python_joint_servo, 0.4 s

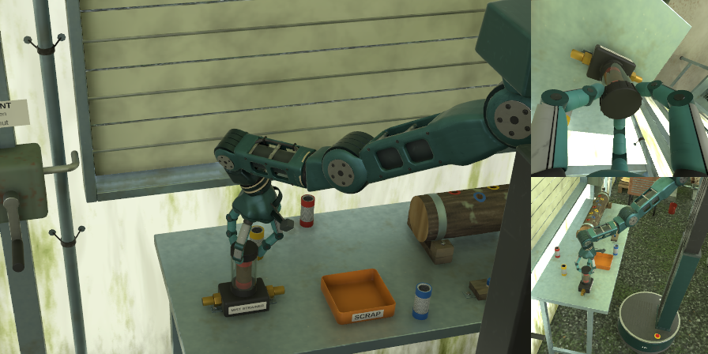R joints -42 49 35 -20 -104 -47, 474 338 147, 0 20 -98, 5 98 20, 48, tips 0 -32 151, 29 17 152, -28 16 152. Torso joints 837. Base. Camera -963 665 1254, 82 -21 -53, -23 -97 2
arm.servo_j([-0.738, 0.850, 0.607, -0.347, -1.810, -0.813])
arm.gripper.move(0.048)
arm.move_thumb(0.000, -0.032, 0.151)
arm.move_index(0.029, 0.017, 0.152)
arm.move_middle(-0.028, 0.016, 0.152)
torso.move(0.837)
base.move(0.000, 0.000, 0.000)

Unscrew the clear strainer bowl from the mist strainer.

arm.servo_j([-0.753, 0.728, 0.860, -0.483, -1.503, -1.730])
arm.gripper.move(0.034)
arm.move_thumb(0.000, 0.009, 0.127)
arm.move_index(-0.020, -0.011, 0.112)
arm.move_middle(0.019, -0.011, 0.113)
